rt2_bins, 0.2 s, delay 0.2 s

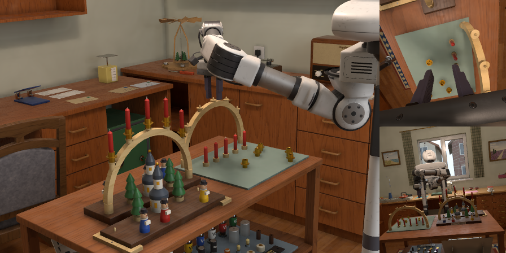R 739 -145 275, -1 0 -100, 98 -18 -1, 35. Base. Camera -143 1484 706, 50 -82 -28, -86 -51 -3

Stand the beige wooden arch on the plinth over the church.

0 147 100 126 128 128 128 173 128 128 128
